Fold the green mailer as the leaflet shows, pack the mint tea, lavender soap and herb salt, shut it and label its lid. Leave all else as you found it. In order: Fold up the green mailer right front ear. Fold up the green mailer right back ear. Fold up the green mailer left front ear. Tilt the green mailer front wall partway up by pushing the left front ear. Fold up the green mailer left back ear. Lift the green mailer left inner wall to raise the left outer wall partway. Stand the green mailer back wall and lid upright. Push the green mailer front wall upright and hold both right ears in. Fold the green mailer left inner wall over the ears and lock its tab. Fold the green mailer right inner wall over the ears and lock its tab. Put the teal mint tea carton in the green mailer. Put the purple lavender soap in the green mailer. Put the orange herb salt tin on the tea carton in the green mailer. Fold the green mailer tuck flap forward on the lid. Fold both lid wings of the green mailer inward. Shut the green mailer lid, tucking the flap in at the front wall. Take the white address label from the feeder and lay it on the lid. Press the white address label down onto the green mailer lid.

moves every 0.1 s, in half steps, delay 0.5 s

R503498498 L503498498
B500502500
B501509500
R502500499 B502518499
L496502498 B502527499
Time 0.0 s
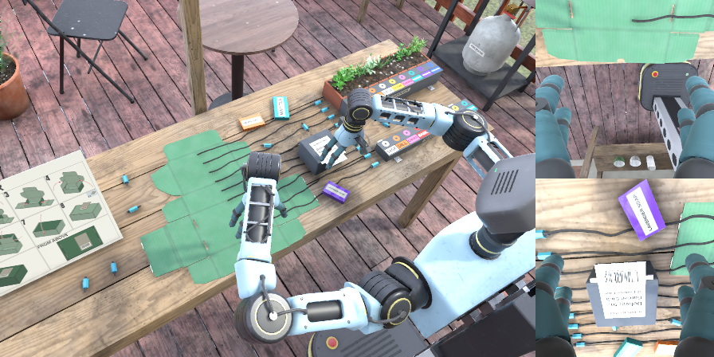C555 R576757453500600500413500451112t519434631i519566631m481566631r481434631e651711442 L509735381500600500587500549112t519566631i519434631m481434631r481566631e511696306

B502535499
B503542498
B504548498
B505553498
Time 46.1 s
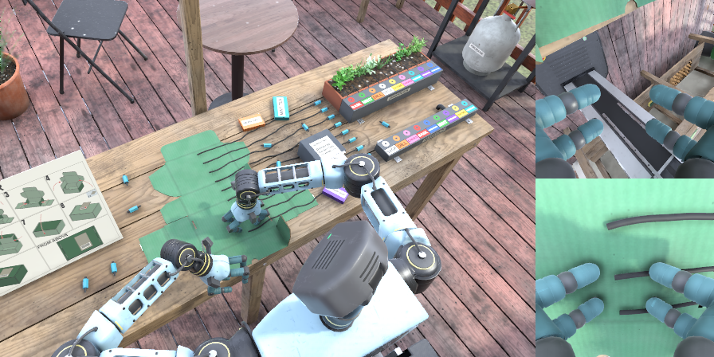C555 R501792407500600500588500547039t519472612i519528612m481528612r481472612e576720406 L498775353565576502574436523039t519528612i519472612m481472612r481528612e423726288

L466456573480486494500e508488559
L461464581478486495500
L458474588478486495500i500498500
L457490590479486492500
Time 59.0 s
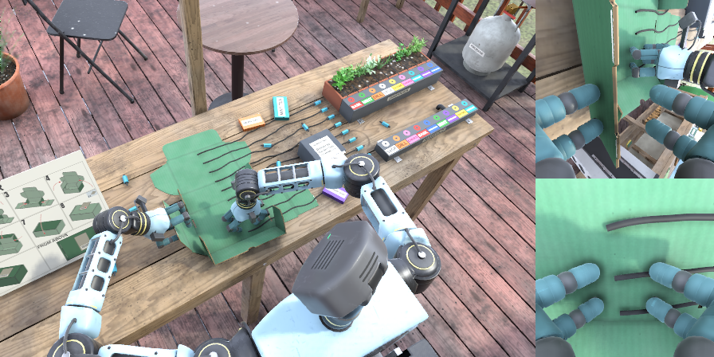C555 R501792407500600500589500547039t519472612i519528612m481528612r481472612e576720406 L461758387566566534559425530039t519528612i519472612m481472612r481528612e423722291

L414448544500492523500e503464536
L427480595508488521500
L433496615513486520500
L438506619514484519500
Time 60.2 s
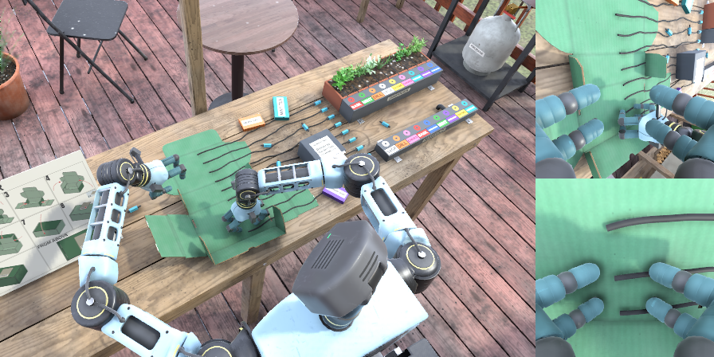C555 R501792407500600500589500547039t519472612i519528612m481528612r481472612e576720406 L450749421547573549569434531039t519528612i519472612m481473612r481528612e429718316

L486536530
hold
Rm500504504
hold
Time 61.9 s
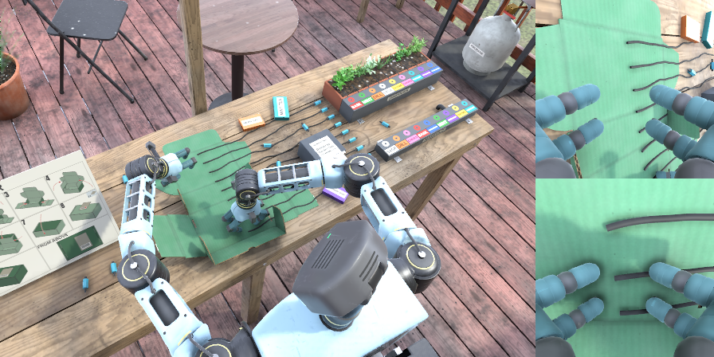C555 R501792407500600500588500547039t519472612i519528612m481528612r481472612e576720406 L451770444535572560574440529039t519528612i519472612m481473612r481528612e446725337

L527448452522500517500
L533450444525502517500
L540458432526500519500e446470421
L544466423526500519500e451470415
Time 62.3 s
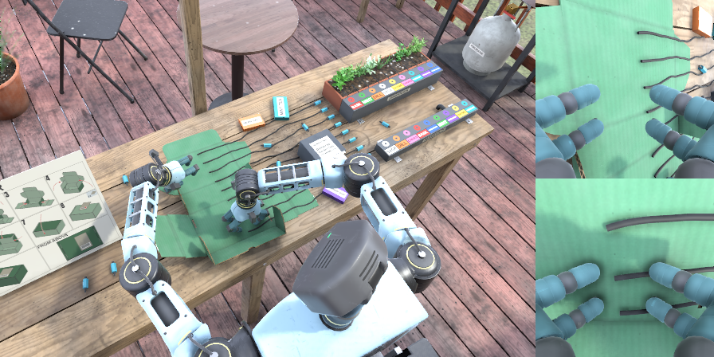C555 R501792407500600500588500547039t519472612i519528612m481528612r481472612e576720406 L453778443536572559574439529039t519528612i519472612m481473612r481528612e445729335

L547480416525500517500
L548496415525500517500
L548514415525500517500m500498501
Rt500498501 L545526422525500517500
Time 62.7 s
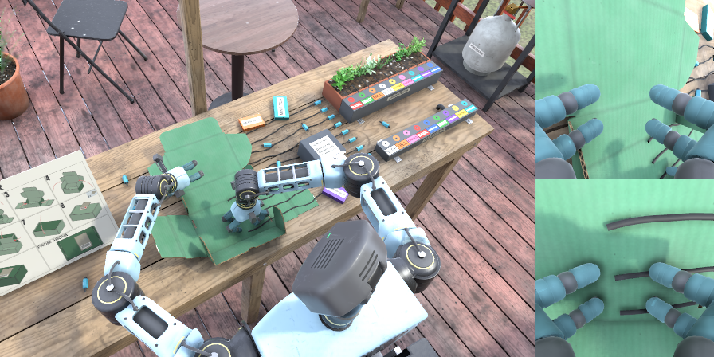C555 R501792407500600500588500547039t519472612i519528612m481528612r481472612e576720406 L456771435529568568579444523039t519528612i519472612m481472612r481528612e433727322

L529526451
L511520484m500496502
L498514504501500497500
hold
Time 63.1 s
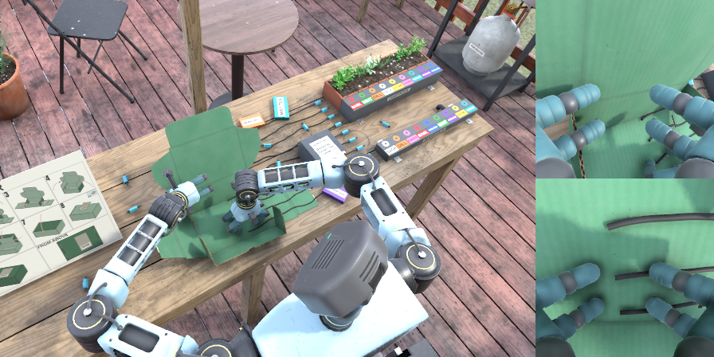C555 R501792407500600500588500547039t519472612i519528612m481528612r481472612e575720406 L463765421521559578586451514039t519528612i519472612m481474611r481528612e426723307

Lm500494503
Li500498501
Lm500493503
R504512502502498499500 Lm500492504
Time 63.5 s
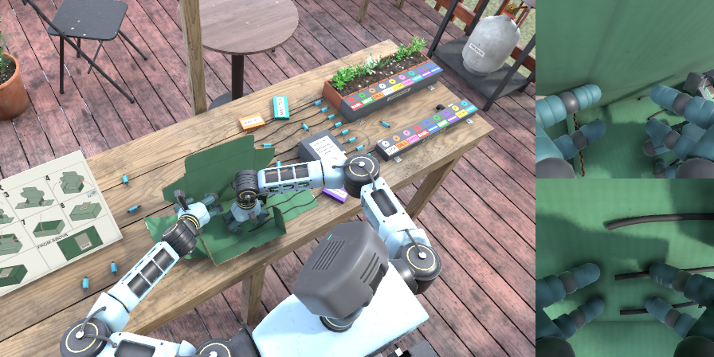C555 R501792407500600500588500547039t519472612i519528612m481528612r481472612e575720406 L469767411516552584590457509038t519528612i519473612m481475611r481528612e425728299

R507462515505484497500 L497512507
R512404523503468498500 Lm500491504
R526368515488466510500t500500499m500501501r500499501 Li500497502
R542374492464474522500t500501499i500499499m500498498r500501499 Lm500490505
R555406470445490532500m500497497r500502498
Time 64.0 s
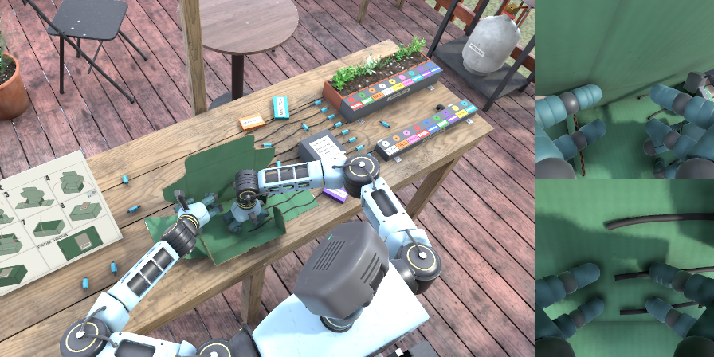C555 R501792407500600500588500547039t519472612i519528612m481528612r481472612e575720406 L469767411517553583590457509038t519528612i519473611m481475611r481528612e425728299

R562434459433502537500 Lm500490504
R560448460426508540500 L498514504m500490503
R559450458423510539500 Lm500490503
R567450430437508532500e610530480 Li500498501
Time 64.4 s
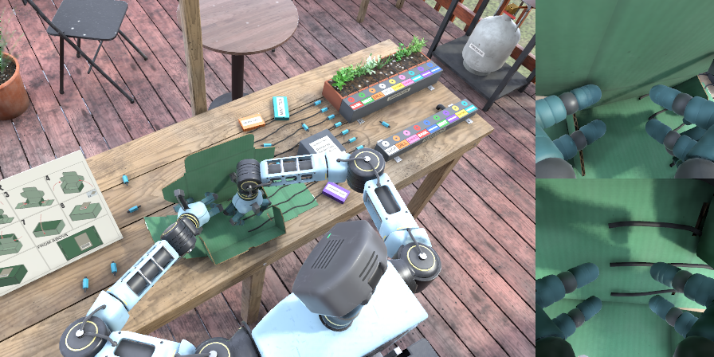C555 R503780409500600500581500559041t519471613i519529613m481531615r481470614e579714407 L469767412517553583590457509038t519528612i519473612m481475611r481528612e425727299

R573462398459506521500e611512473
R561504401
R537548432
R510562478496498500500
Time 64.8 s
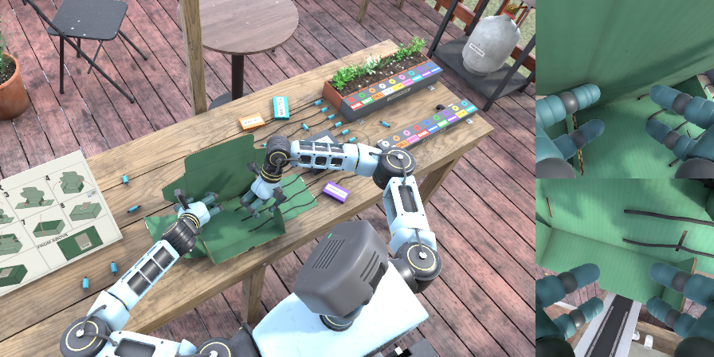C555 R512766402480592465575537554039t519472612i519528612m481528612r481472612e599717409 L469767412517553583590457509039t519528612i519472612m481473612r481528612e425727299

R493550511 Li500499500
R483520529496500498500
R477498538494504494500
R470488547490508492500
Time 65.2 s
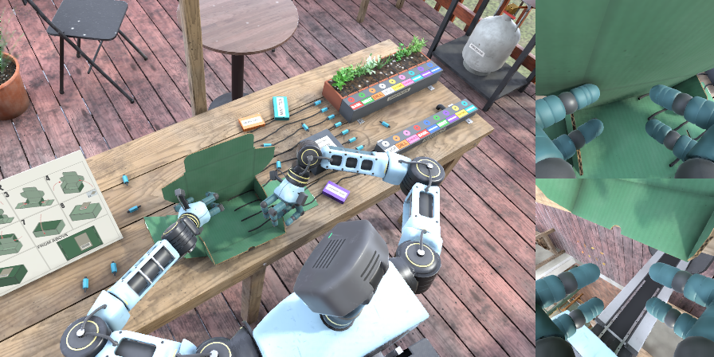C555 R523760388465575444570561537039t519472612i519528612m481528612r481472612e618720405 L469767412517553583590458509040t519528612i519472613m481472612r481528612e425727299

R463490558488512489500
R461498567485512488500
R460506568486512490500i500502501 Li500499500
R466514559487510491500
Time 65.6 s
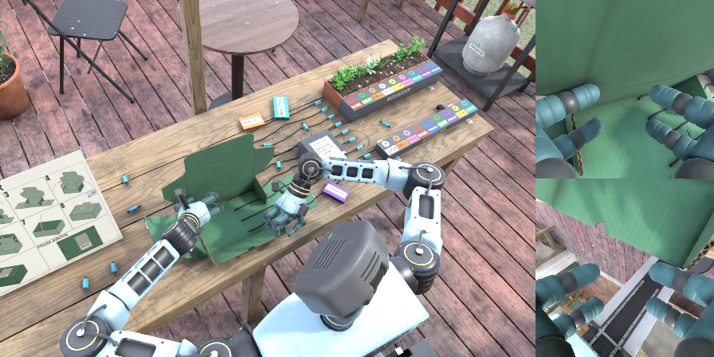C555 R524768387465573442570562536039t519472612i519528612m481528612r481472612e618724405 L469767412517553583590458509040t519528612i519472612m481472612r481528612e425727299

R472518546491508494500
R484514527495506496500i500503501
Li500500499
R498506504i500504502
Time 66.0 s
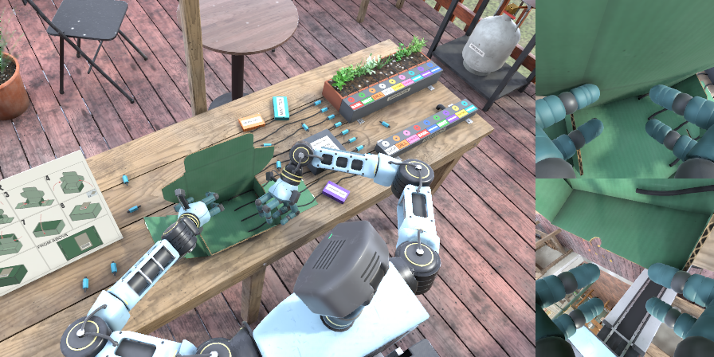C555 R518766396466572439575560528038t519472612i519527611m481528612r481472612e609724407 L469767412517553583590458509040t519528612i519472612m481472612r481528612e425727299

R498506501498500501500
Ri500505503
hold
R497506499503502505500 Li500499501
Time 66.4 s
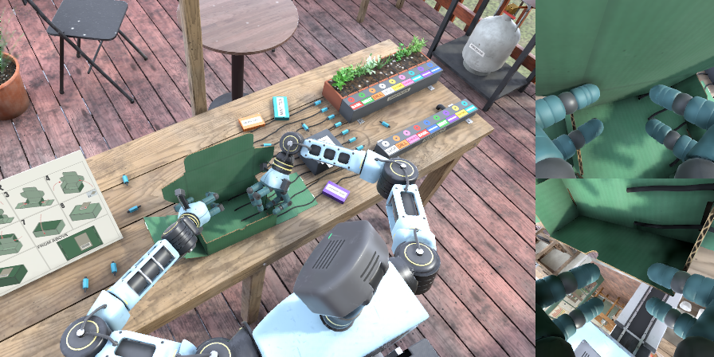C555 R514768405466569436579557521037t519472612i519526611m481528612r481472612e601725408 L469767412517553583590458509040t519528612i519472612m481472612r481528612e425727299

R486512500532510520500i500506503
R472516504558522537500
R468514520561530537500
R470510538548536531500i500506503e555490489
R470506554537542522500 L495514503502498496500
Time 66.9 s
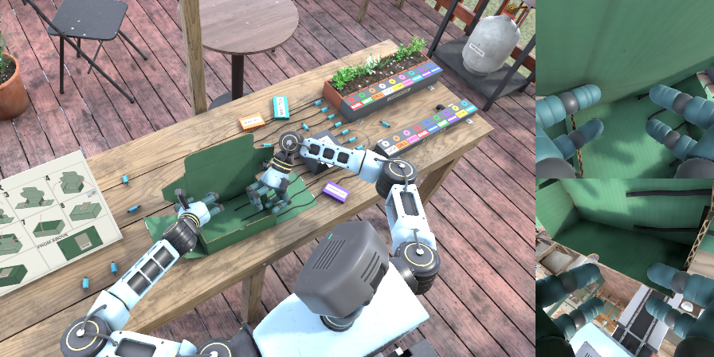C555 R513768405466569436580557520037t519472612i519526611m481528612r481472612e601725408 L469767412517553583590458509039t519528612i519473612m481472612r481528612e425727299

R470504561537546517500i500501500
R470504561540542515500i500499499m500502502 L493520504501498494500
R472506553538534512500i500498498m500503502
R481514531514520508500 L498496497506498499500
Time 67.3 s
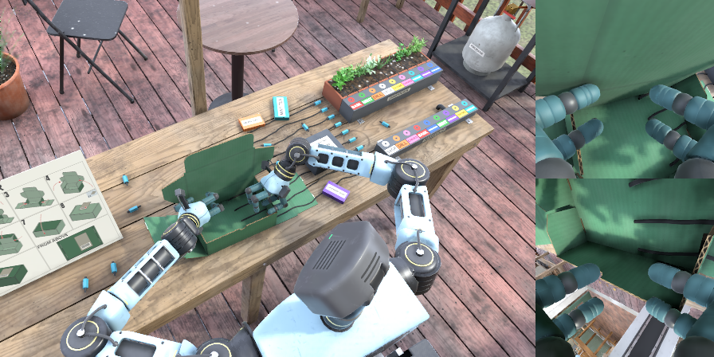C555 R510770407451578461574561528039t519472612i519527612m481528612r481472612e610724407 L469767412517553583590458509040t519528612i519472612m481472612r481528612e425727299

R492520510488508503500m500503502 L502464485508498502500i500500499m500491503
L491446463490500488500
R501512494492500503500 L478440443466504469500i500500499m500498500
R500510496500500504500i500504503m500503502 L469440432448508455500i500499500m500502498
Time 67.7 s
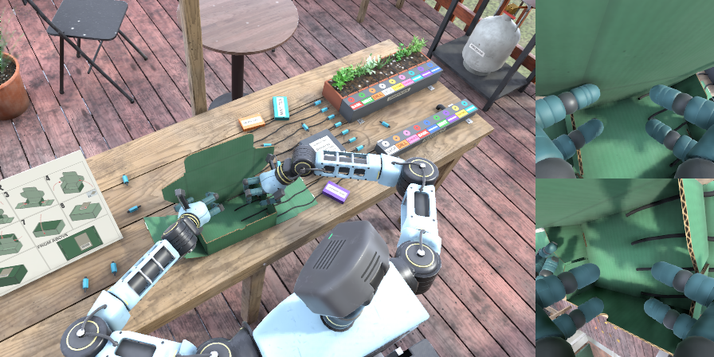C555 R504771418437578494575562524041t519472612i519530614m481526610r481472612e613721406 L469767412516553583590458509039t519528612i519472612m481472612r481528612e425727299

R500510496500500504500i500505503 L472432428442512449500i500499501m500503497
Ri500505503 L458438422445516450500
Ri500505503 L432460415452518450500
Ri500506504 L408478414461520453500m500501499
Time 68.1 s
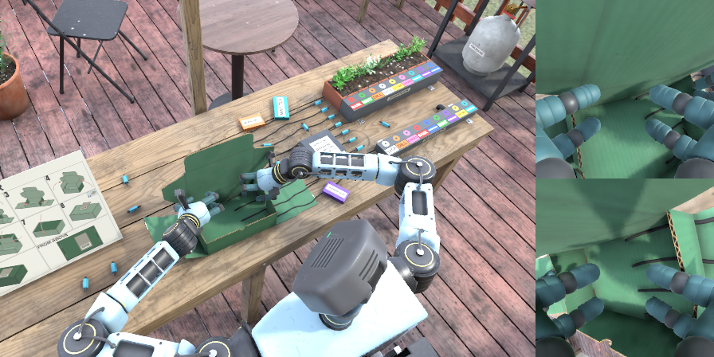C555 R502772422437577501576562519036t519472612i519525610m481527612r481472612e612721407 L469763409516553583590457510039t519528612i519472612m481469615r481528612e424726297

L396486414467520455500
Ri500507504 L395504419476520458500
L399532426486516459500
Rm500502500 L410568439499512461500
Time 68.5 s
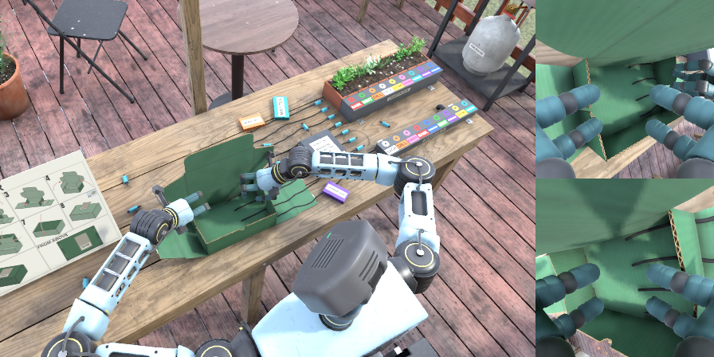C555 R502772422437577501576562519037t519472612i519525610m481528612r481472612e612721407 L463754396536569562576440523039t519528612i519472612m481472613r481528612e422716289

Ri500507503 L422600455511506465500
L450620473514502473500e503540517
Ri500508504 L483630492510500482500
L504606502
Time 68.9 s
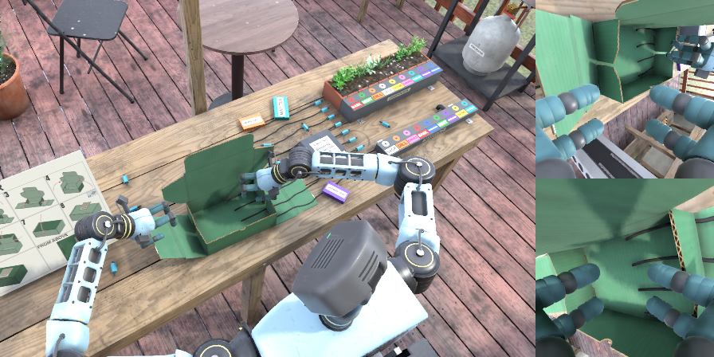C555 R502771422437577501576562520037t519472612i519526611m481528613r481472612e612721407 L447751381561567542561427529040t519528612i519472612m481472612r481528612e422717282

R503512498m500501500 L509562504502498496500
Ri500508504 L506524501
hold
Ri500509504
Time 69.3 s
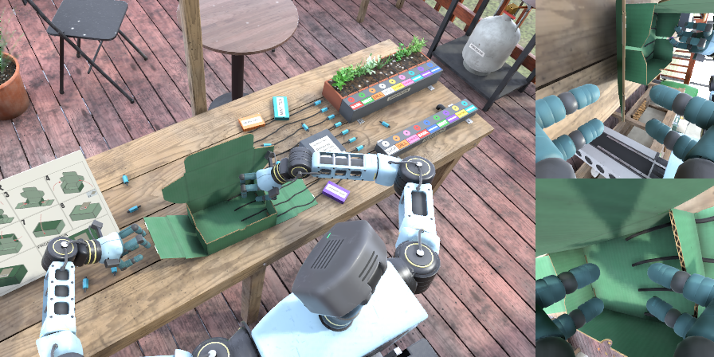C555 R502771422437577501576562520038t519472612i519526611m481528613r481472612e612721407 L434766372576551540545414524040t519528612i519472612m481472612r481528612e423723281

hold
hold
Ri500510504 L503498501
L504496502
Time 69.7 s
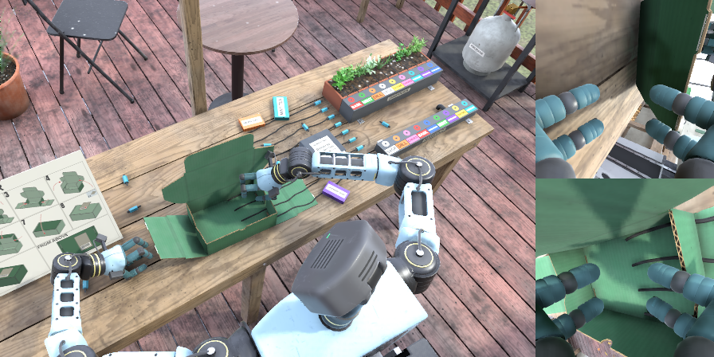C555 R502771422437577501576562520038t519472612i519526612m481528612r481472612e612721407 L434779372578546542541411522040t519528612i519472612m481472612r481528612e423727285

hold
Rm500501500
Ri500511504
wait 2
Ri500511504
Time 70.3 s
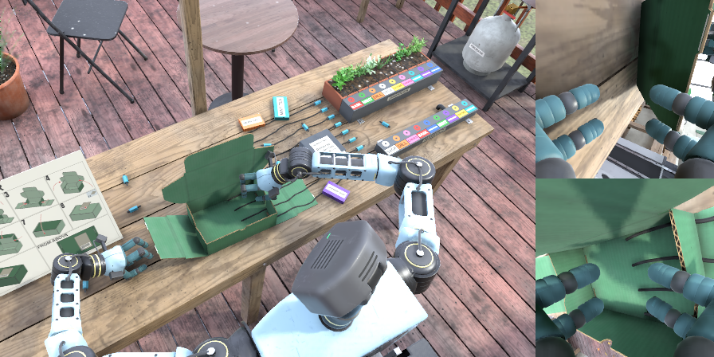C555 R502771422437577501576562520038t519472612i519527612m481528612r481472612e612721407 L434779372578547542541412522040t519528612i519472612m481472612r481528612e423727285

Ri500511504
hold
hold
Ri500512504
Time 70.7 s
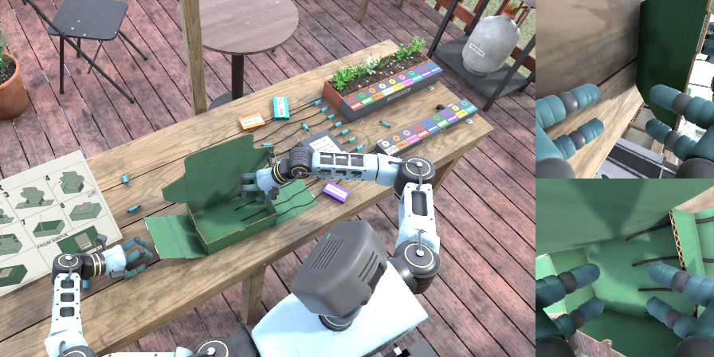C555 R502771422437577501576562520038t519472612i519527612m481528612r481472612e612721407 L434779372578547542541412522040t519528612i519472612m481472612r481528612e423727285

hold
hold
hold
hold
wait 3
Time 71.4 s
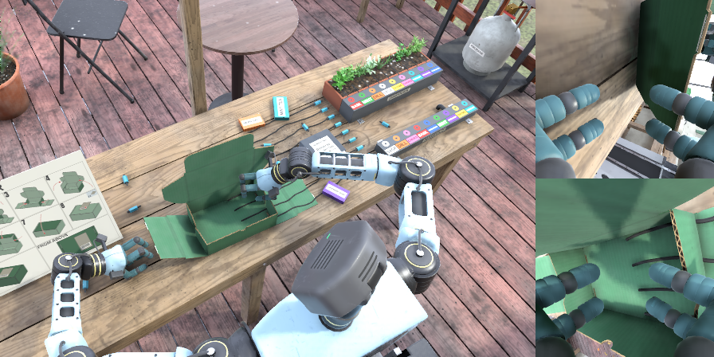C555 R502771422437577501576562520039t519472612i519527612m481528612r481472612e612721407 L434779372578547542541412522040t519528612i519472612m481472612r481528612e423727285

Rm500502501
Ri500512504
hold
hold
hold
hold
hold
hold
hold
Rm500501500
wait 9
Ri500512503
hold
hold
hold
L508498505
L532496518502500496500
L562492534505500490500
L586486547508500483500
L597480553510500482500
L598470552508500483500
L595464549508500486500
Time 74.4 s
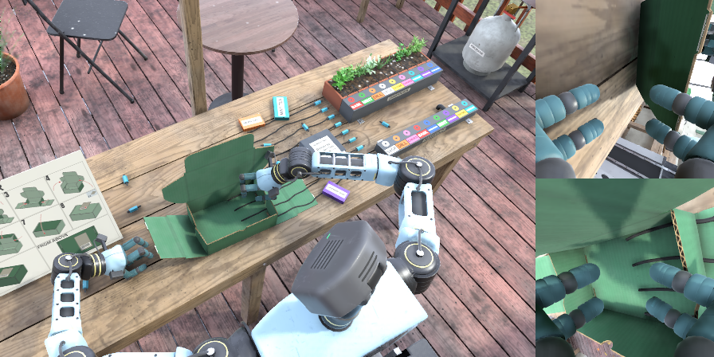C555 R502771422437577501576562520039t519472612i519528612m481528612r481472612e612721407 L434779372578547542541412522040t519528612i519472612m481472612r481528612e423727285

L588462546e501500521
L581464543502500499500e500494523
L570476536494500513500e498484527
Rm500502501 L556490529486500527500e496472528
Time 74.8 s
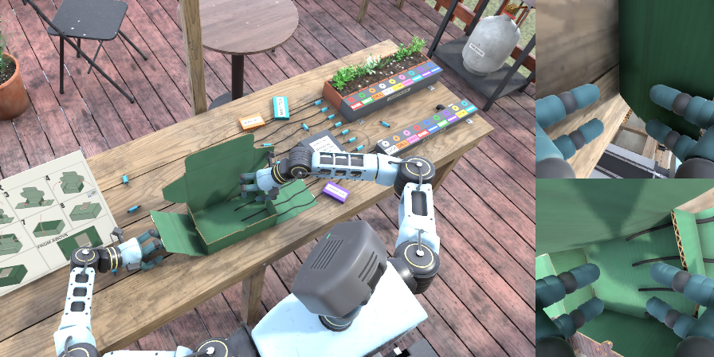C555 R502771422437578501576562520039t519472612i519528612m481528612r481472612e612721407 L447777379581539544534408518040t519528612i519472612m481473612r481528612e424730287

L538500519479500542500
R500514496 L525508513473500550500t500501501
L518512510470500557500
L514514508468500558500r500502501
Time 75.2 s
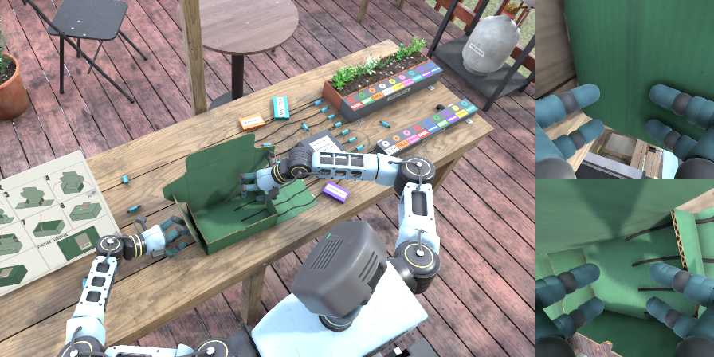C555 R502771422437578502576562520039t519472612i519528612m481528612r481472612e612721407 L462771388583532545528405516039t519528612i519472612m481472612r481527612e424730291

L511516507469500560500t500502502
L510518505469500560500t500503502
L508520505469500560500
L505520504469500560500
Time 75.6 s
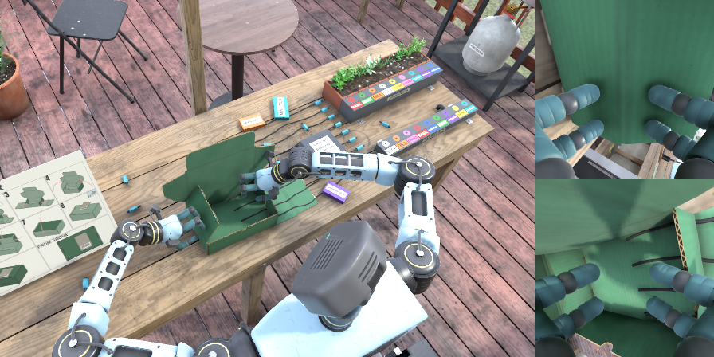C555 R502771422437578502576562520039t519472612i519528612m481528612r481472612e612721407 L469770391575553540547415525039t519527611i519472612m481473612r481527611e423724295

L502522503469500560500e538452587
Ri500511503m500501500 L501522502470498557500e543456584
L500516500478498540500e535470563
L498508501488498522500
